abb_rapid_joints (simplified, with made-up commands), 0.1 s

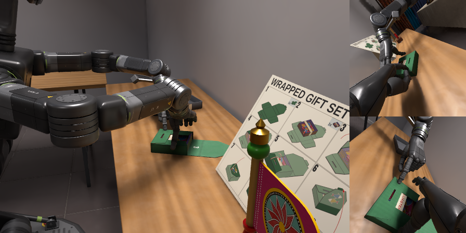R joints 105 57 -92 90 111 -52 -34, 587 -230 786, 3 5 -100, 50 87 6, 96, tips 15 -37 106, 21 130 107, 4 130 108, -13 131 105, -30 123 86. L joints 101 12 -89 66 122 -53 -52, 579 -106 788, -1 -20 -98, 5 98 -20, 0, tips 33 -78 95, 30 -110 121, 6 -40 64, -10 -38 58, -22 -37 55. Torso joints 129. Base. Camera 299 -1102 1211, 28 89 -35, 95 -31 -2
T_ROB_R: MoveAbsJ [104.5,56.8,-92.4,90.3,111.3,-52.4,-34.4], v10, fine, tool0;
T_ROB_R: g_MoveTo 96.0;
T_ROB_R: Set_thumb [15.2,-36.6,106.3];
T_ROB_R: Set_index [21.3,130.0,107.1];
T_ROB_R: Set_middle [3.5,130.0,108.4];
T_ROB_R: Set_ring [-12.5,130.8,104.8];
T_ROB_R: Set_little [-29.9,122.7,86.3];
T_ROB_L: MoveAbsJ [100.5,11.5,-89.0,65.6,122.4,-53.0,-51.8], v10, fine, tool0;
T_ROB_L: g_MoveTo 0.0;
T_ROB_L: Set_thumb [33.0,-77.6,94.9];
T_ROB_L: Set_index [29.8,-110.1,121.3];
T_ROB_L: Set_middle [5.7,-40.3,64.1];
T_ROB_L: Set_ring [-10.1,-37.9,58.4];
T_ROB_L: Set_little [-22.0,-37.5,54.7];
Set_torso [128.6];
Set_base [0.0,0.0,0.0];

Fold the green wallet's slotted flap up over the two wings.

T_ROB_R: MoveAbsJ [105.1,56.6,-92.0,89.9,111.7,-53.9,-34.6], v30, fine, tool0;
T_ROB_R: Set_thumb [15.2,-36.7,106.2];
T_ROB_R: Set_index [21.3,130.0,107.0];
T_ROB_R: Set_middle [3.6,129.5,109.0];
T_ROB_R: Set_ring [-12.5,131.0,104.7];
T_ROB_R: Set_little [-30.6,124.7,83.5];
T_ROB_L: MoveAbsJ [100.8,11.2,-90.0,65.5,121.6,-53.1,-51.1], v50, fine, tool0;
T_ROB_L: Set_thumb [33.1,-77.7,95.0];
T_ROB_L: Set_index [26.9,-98.5,124.9];
T_ROB_L: Set_middle [5.7,-40.2,64.8];
T_ROB_L: Set_ring [-10.1,-38.0,58.3];
T_ROB_L: Set_little [-21.7,-37.7,55.3];
